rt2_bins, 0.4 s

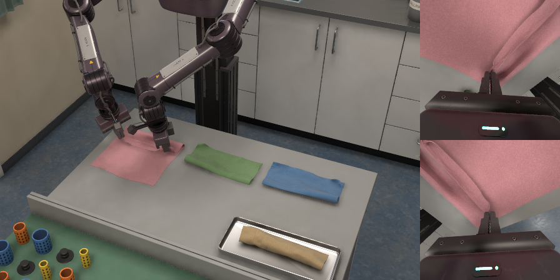R 439 -136 868, -29 0 -96, 78 -57 -24, 2. L 439 51 868, -28 1 -96, -79 -57 23, 2. Base. Camera 1716 819 2069, -71 -33 -62, -41 91 -1

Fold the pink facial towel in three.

0 135 128 126 125 130 119 255 134 129 126 130 130 137 249 128 128 128
